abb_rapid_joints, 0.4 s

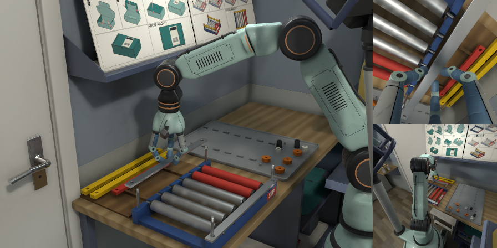R joints -13 15 88 -4 64 25, 489 111 971, 3 -1 -100, 98 -18 4, 26, tips 0 -24 147, 17 11 146, -17 10 146. Torso joints 166. Base. Camera -49 1118 1527, 40 -84 -37, -90 -43 -1
MoveAbsJ [-13.5,15.4,88.2,-3.7,63.8,25.2], vmax, fine, tool0;
g_MoveTo 26.2;
Set_thumb [0.0,-23.7,147.0];
Set_index [17.3,10.6,146.0];
Set_middle [-16.5,10.2,146.3];
Set_torso [165.5];
Set_base [0.0,0.0,0.0];

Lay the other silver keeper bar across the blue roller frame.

MoveAbsJ [-13.8,14.3,89.5,-3.0,65.5,25.3], vmax, fine, tool0;
g_MoveTo 10.9;
Set_thumb [0.0,-16.5,144.6];
Set_index [16.4,6.9,144.9];
Set_middle [-15.2,5.5,145.1];
